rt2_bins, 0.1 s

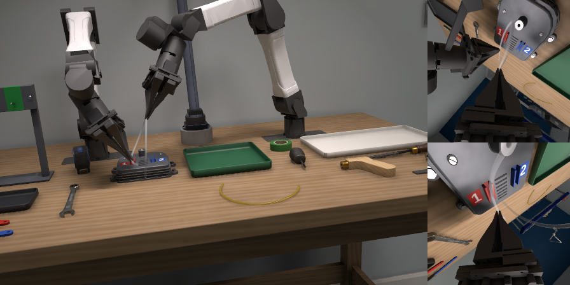R 300 -200 59, 46 47 -75, -7 87 50, 2. L 245 -145 146, 50 -40 -76, -2 88 -48, 2. Camera 1298 -151 343, -95 15 -26, 17 98 -7

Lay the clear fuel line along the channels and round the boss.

0 129 128 127 128 127 128 255 128 128 127 128 128 128 255
